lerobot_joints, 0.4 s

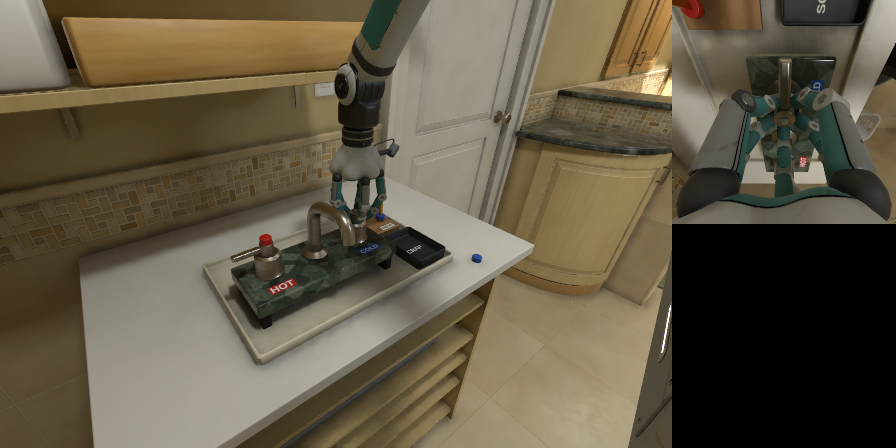R joints 12 48 95 0 37 -129, 613 -119 134, 0 0 -100, -45 89 0, 24, tips 0 -22 147, 23 -7 147, 11 15 148, -12 16 148, -17 -5 148. Torso joints 861. Base. Camera 205 346 469, 61 -61 -51, -71 -71 0
{"j1.pos": 12.4, "j2.pos": 47.9, "j3.pos": 94.8, "j4.pos": 0.4, "j5.pos": 37.1, "j6.pos": -129.4, "grip.pos": 15, "thumb_x.pos": 0.0, "thumb_y.pos": -22.0, "thumb_z.pos": 147.2, "index_x.pos": 23.5, "index_y.pos": -7.4, "index_z.pos": 146.9, "middle_x.pos": 11.4, "middle_y.pos": 15.4, "middle_z.pos": 147.6, "ring_x.pos": -11.8, "ring_y.pos": 15.6, "ring_z.pos": 147.6, "little_x.pos": -17.2, "little_y.pos": -5.5, "little_z.pos": 147.5, "t1.pos": 860.5, "forward.pos": 0.0, "left.pos": 0.0, "turn_left.pos": 0.0}

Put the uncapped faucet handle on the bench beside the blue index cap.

{"j1.pos": 12.4, "j2.pos": 47.9, "j3.pos": 94.8, "j4.pos": 0.4, "j5.pos": 37.1, "j6.pos": -129.4, "grip.pos": 3, "thumb_x.pos": 0.0, "thumb_y.pos": -4.8, "thumb_z.pos": 138.6, "index_x.pos": 0.9, "index_y.pos": -0.5, "index_z.pos": 135.4, "middle_x.pos": -2.7, "middle_y.pos": -4.0, "middle_z.pos": 133.1, "ring_x.pos": 3.2, "ring_y.pos": -4.3, "ring_z.pos": 133.9, "little_x.pos": 3.5, "little_y.pos": 1.5, "little_z.pos": 133.9, "t1.pos": 860.5, "forward.pos": 0.0, "left.pos": 0.0, "turn_left.pos": 0.0}
